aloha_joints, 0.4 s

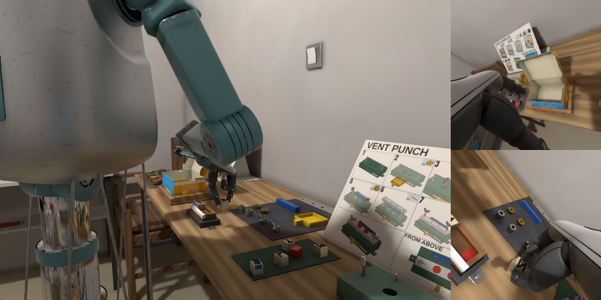R joints -1 31 -39 112 -15 -83 80, 344 -239 95, 0 0 -100, 83 -56 0, 11, tips 15 28 124, 15 63 125, 7 44 63. L joints 23 -7 -31 126 -15 -115 22, 404 68 342, 0 0 -100, -100 0 0, 96, tips 15 12 123, 21 -106 124, 4 -106 125. Torso joints 485. Base. Camera -504 -581 370, 92 36 -14, 36 -93 -2
[0.400, -0.123, -0.537, 2.196, -0.269, -2.004, 0.383, 1.00, 0.015, 0.012, 0.123, 0.021, -0.106, 0.124, 0.004, -0.106, 0.125, -0.012, 0.533, -0.681, 1.962, -0.258, -1.451, 1.398, 0.11, 0.015, 0.028, 0.124, 0.015, 0.063, 0.125, 0.007, 0.044, 0.063, 0.485, 0.000, 0.000, 0.000]

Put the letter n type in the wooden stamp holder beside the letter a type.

[0.400, -0.123, -0.536, 2.198, -0.268, -2.006, 0.382, 1.00, 0.015, 0.012, 0.123, 0.021, -0.106, 0.124, 0.004, -0.106, 0.125, 0.182, 0.229, -0.753, 1.688, -0.374, -1.586, 1.476, 0.00, 0.017, 0.045, 0.120, 0.018, 0.047, 0.120, 0.007, 0.044, 0.062, 0.485, 0.000, 0.000, 0.000]
